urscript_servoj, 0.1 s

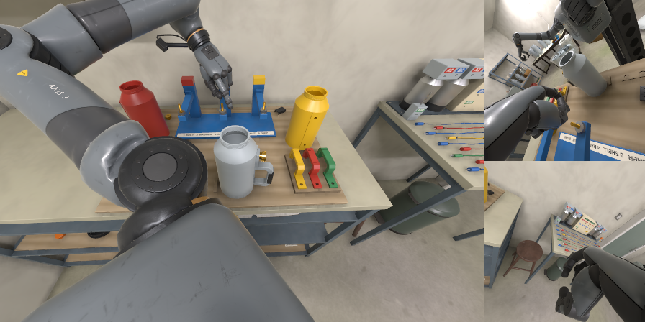R joints 47 68 -4 101 80 -96 6, 587 -345 281, 0 -1 -100, 91 42 0, 7, tips 17 30 107, 25 63 109, 6 44 75, -13 40 66. L joints 89 133 -83 104 148 -92 -94, 338 502 210, 17 -2 -98, -10 99 -3, 0, tips 36 -78 94, 30 -110 120, 6 -41 65, -13 -38 60. Torso joints 547. Base. Head 53 50. Camera 96 62 478, 38 52 -76, 80 -60 0
servoj([0.8251, 1.1836, -0.0713, 1.7589, 1.3999, -1.6725, 0.1067]) # right
rq_move(236) # right
set_thumb([0.017, 0.030, 0.107]) # right
set_index([0.025, 0.063, 0.109]) # right
set_middle([0.006, 0.044, 0.075]) # right
set_ring([-0.013, 0.040, 0.066]) # right
servoj([1.5566, 2.3298, -1.4526, 1.8094, 2.5896, -1.6107, -1.6365]) # left
rq_move(255) # left
set_thumb([0.036, -0.078, 0.094]) # left
set_index([0.030, -0.110, 0.120]) # left
set_middle([0.006, -0.041, 0.065]) # left
set_ring([-0.013, -0.038, 0.060]) # left
set_torso([0.547])
set_base([0.000, 0.000, 0.0000])
set_head([0.9314, 0.8700])

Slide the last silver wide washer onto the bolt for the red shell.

rq_move(237) # right
set_thumb([0.018, 0.029, 0.108]) # right
set_index([0.026, 0.064, 0.109]) # right
set_middle([0.006, 0.044, 0.074]) # right
servoj([1.5386, 2.3182, -1.4540, 1.7481, 2.6181, -1.5886, -1.5314]) # left
set_index([0.029, -0.110, 0.120]) # left
set_middle([0.006, -0.040, 0.065]) # left
set_ring([-0.013, -0.037, 0.060]) # left
set_base([0.000, 0.000, -0.0002])
